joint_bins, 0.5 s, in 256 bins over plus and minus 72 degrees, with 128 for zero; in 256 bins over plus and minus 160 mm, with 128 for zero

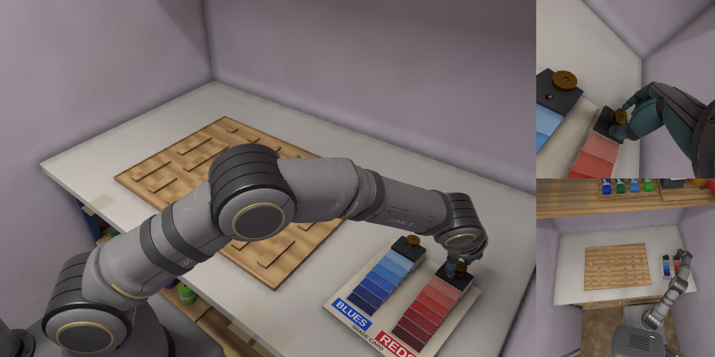R joints 43 47 8 72 15 26 -34, 564 -324 57, 0 -1 -100, 96 -29 0, 22, tips 13 15 105, 12 63 105, 5 36 62. Torso joints 514. Base. Camera -15 -384 651, 58 53 -62, 65 -76 -4

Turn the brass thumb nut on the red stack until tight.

128 128 128 128 128 128 128 23 128 135 128 128 122 128 128 128 128 128 128 128 128
